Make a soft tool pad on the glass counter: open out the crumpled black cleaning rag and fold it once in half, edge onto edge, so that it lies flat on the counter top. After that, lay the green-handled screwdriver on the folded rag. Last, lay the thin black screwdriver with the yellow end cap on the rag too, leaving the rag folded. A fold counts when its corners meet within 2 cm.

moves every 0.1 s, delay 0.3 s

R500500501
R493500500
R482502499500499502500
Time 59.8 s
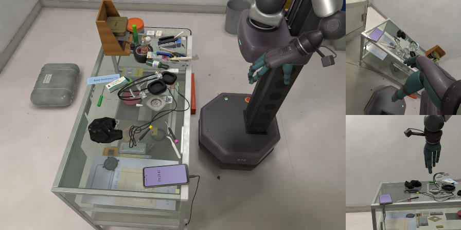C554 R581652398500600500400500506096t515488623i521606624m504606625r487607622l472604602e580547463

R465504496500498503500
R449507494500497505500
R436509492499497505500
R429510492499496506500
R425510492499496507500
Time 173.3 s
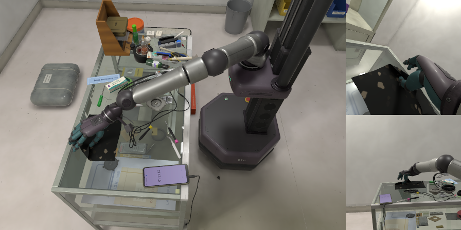C554 R419713371464591478423458453040t516538621i521604625m505584611r487607622l468596606e538657427

hold
R502500504
R502501506
R503501509
R503501510
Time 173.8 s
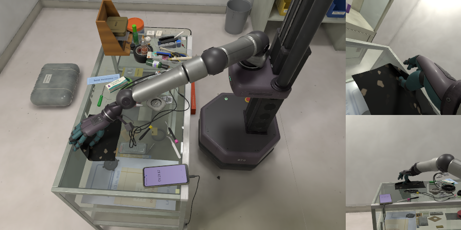C554 R419713371464591478423458452040t516538621i521604625m505584611r487607622l468596606e538656428

R504500510
R504500510
R504499510
R503499510
R503499507
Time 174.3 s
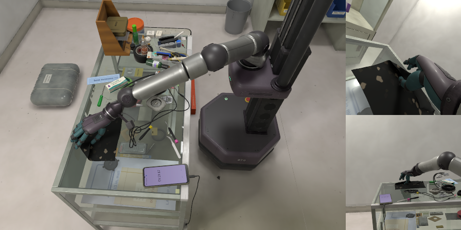C554 R420714375464591478423458452040t516538621i521604625m505584611r487607622l468596606e538653429

hold
hold
R501499502
hold
hold
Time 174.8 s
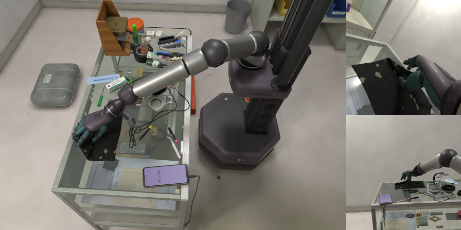C554 R420714377464591478423458452040t516538621i521604625m505584611r487607622l468596606e538650431

hold
hold
R501498502
hold
hold
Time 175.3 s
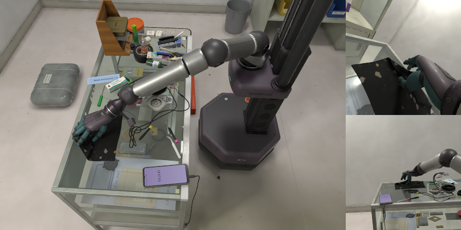C554 R420714377464591478423458452040t516538621i521604625m505584611r487607622l468596606e538650431

hold
R500499501
hold
hold
R501499501
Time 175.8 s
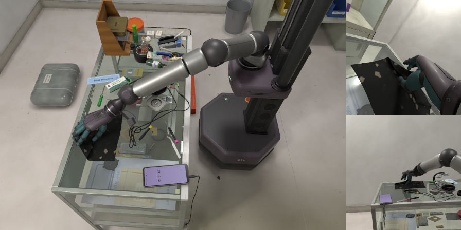C554 R420714377464591478423458452040t516538621i521604625m505584611r487607622l468596606e538650431

Ri501504498
Ri501498501
Ri502487503
Ri503487503
Ri503487503
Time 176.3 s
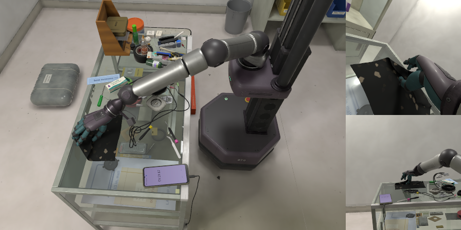C554 R420714377464591478423458452040t516538621i521603625m505584611r487607622l468596606e538650431

Ri501487501
Ri500487501
Ri499487500
Ri499487499
Ri499487499
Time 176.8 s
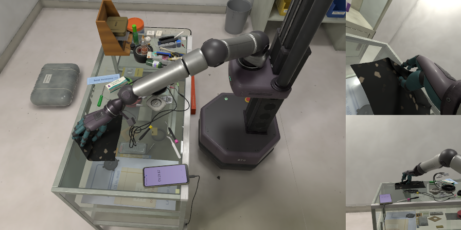C554 R420714377464591478423458452029t516538621i524581629m505584611r487607622l468596606e538650431

Ri499487498
Ri499487497
Ri498488497
Ri498488496
Ri499490496
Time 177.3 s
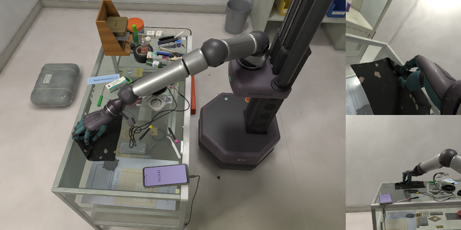C554 R420714377464591478423458452019t516538621i522561627m505584611r487607622l468596606e538650431

hold
Ri500495497
Ri499495497
Ri499495497
Ri499494497
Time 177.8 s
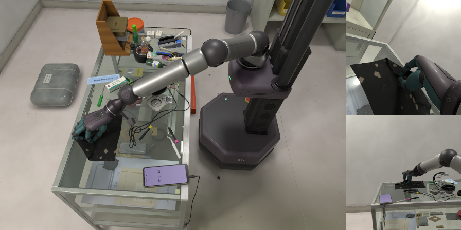C554 R420714377464591478423458452014t516537621i521550623m505584611r487607622l468596606e538650431

Ri500494497
R502498501
R502494502500500499500
R503488503i499495497
R505482504501501498500
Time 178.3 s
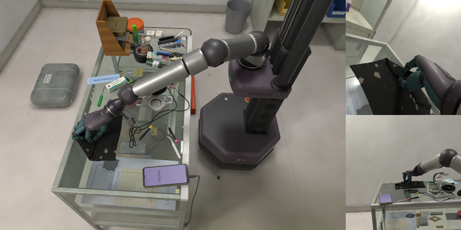C554 R420714377464591478423458452014t516536621i521549622m505584611r487607622l468596606e538650431

R507477504502502497500
R508475504502502497500i500494496
R508477504502502497500
R506484504
Ri500494496
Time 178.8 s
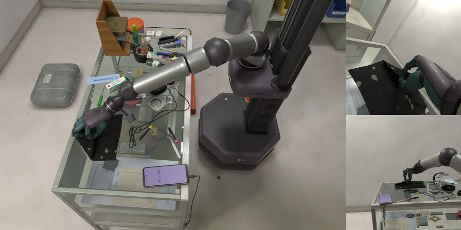C554 R422708378466592480421461453015t516536621i520548621m505584611r487607622l468596606e541648429

hold
Ri499494496
Ri499494496
Ri499494496
Ri499494495
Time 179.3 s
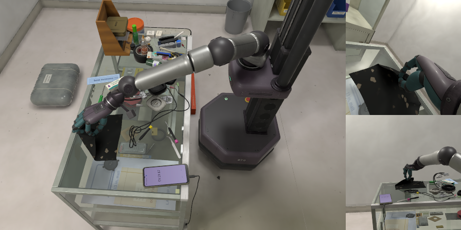C554 R423704379468593481420463453015t515535622i521546619m505584611r487607622l468596606e543646429

Ri498494495
Ri499494495
R501499500i500494495
Ri501494495
Ri499494495
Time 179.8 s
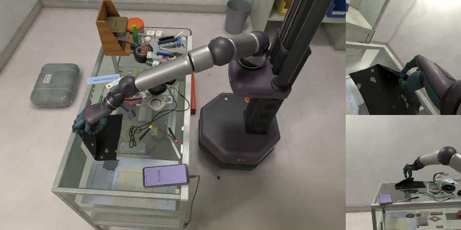C554 R423704379468593481420463453015t514534622i519544616m505584611r487607622l468596606e543646429

Ri499494495
Ri499494495
Ri499494495
Ri499494495
Ri499494495
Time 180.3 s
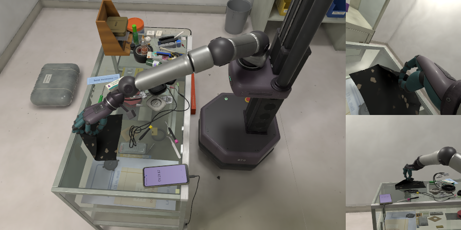C554 R423704378468593481420463453014t515533622i521542614m505584611r487607622l468596606e543646428

Ri499494495
Ri499494495
Ri499494495
R505498497500506499500i499494494
R509497493501513498500
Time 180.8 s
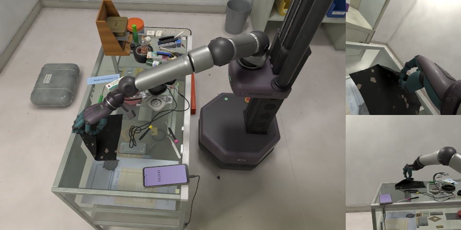C554 R423704378468593481420463453014t514533622i520541613m505584611r487607622l468596606e543646428

R514495488501520497500
R515494486502523496500
R516493487501524497500
R517495489501525497500
R520497493501525498500
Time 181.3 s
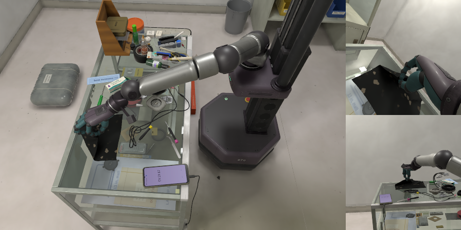C554 R426704376469594488412466466014t514533622i520540611m505584611r487607622l468596606e550653420

R522499496501526499500
R523502500500526500500
R523505502500525500500
R522510505500521501500e515526488
R521515508500516500500e516523489
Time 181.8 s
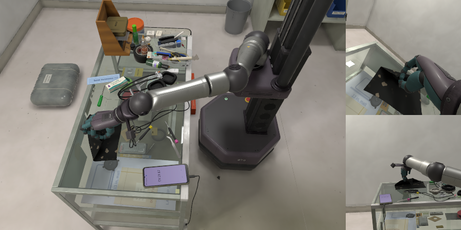C554 R433703373469595499405469497014t514533622i520540611m505584611r487607622l468596606e557665411

R519519509500512500500
R517519509500509500500
R512515507500506500500
hold
hold
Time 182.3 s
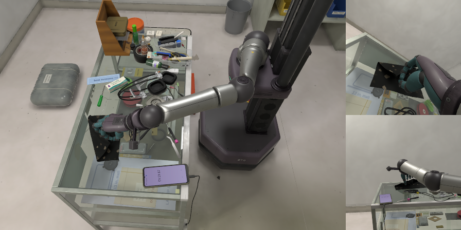C554 R441709376470595506407469518014t514533622i520540611m505584611r487607622l468596606e564674406

hold
hold
hold
R502498493500498500500
R502498485500496500500
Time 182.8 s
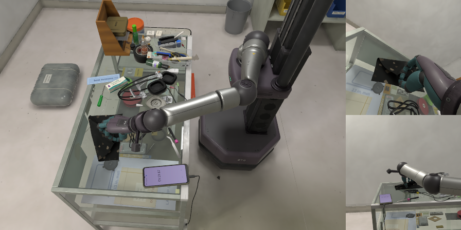C554 R442711377470595507407469521014t514533622i520540611m505584611r487607622l468596606e566675405

R503498476500494500500
R503498472500494500500
R503498471500493501500
R503499471500493501500
R503500471499492501500
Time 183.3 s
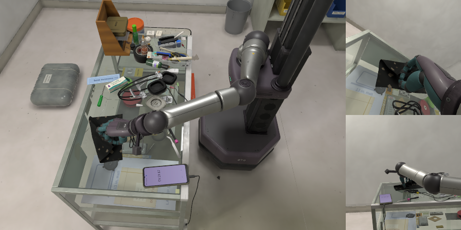C554 R443711371470595506406469516014t514533622i520540611m505584611r487607622l468596606e564675406

R503500472499492501500
R502500474499492501500
R502501476500493501500
R502500483500495501500
hold
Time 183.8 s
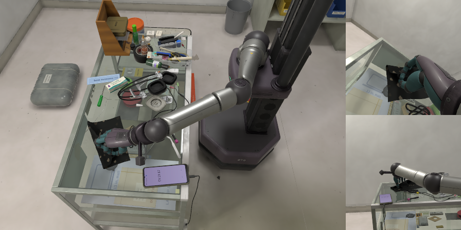C554 R443711359468595502405468507014t514533622i520540611m505584611r487607622l468596606e561676407

hold
hold
hold
R503496506497506500500
R505493511494512501500
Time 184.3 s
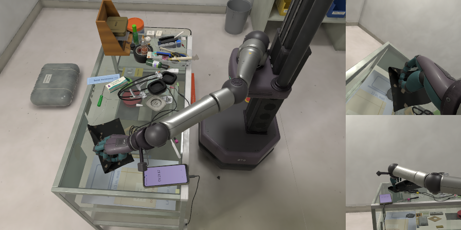C554 R443712355468595501405468503014t514533622i520540611m505584611r487607622l468596606e558676408

R506489515492517501500
R507488516492520501500
R507488517492521501500
R508489518491521501500
R509489521490520502500e510503496
